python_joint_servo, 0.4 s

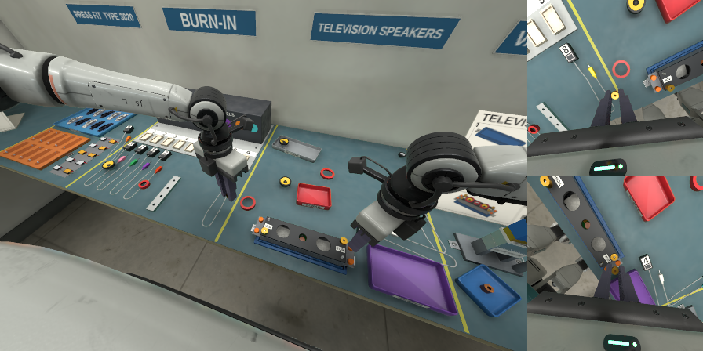R joints 102 39 -105 121 -86 79 30, 368 -138 87, 1 -1 -100, 77 -64 1, 16. L joints 111 48 -117 117 -83 74 44, 403 213 87, 0 1 -100, -34 -94 -1, 17. Torso joints 331. Base. Camera 145 24 499, 64 21 -74, 31 -95 0
right.servo_j([1.783, 0.688, -1.838, 2.119, -1.505, 1.380, 0.522])
right.gripper.move(0.016)
left.servo_j([1.941, 0.845, -2.049, 2.037, -1.441, 1.297, 0.765])
left.gripper.move(0.017)
torso.move(0.331)
base.move(0.000, 0.000, 0.000)

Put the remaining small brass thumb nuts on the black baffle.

right.servo_j([1.765, 0.635, -1.806, 2.190, -1.515, 1.386, 0.244])
right.gripper.move(0.013)
left.servo_j([1.897, 0.578, -1.973, 2.012, -1.408, 1.257, 1.312])
left.gripper.move(0.012)
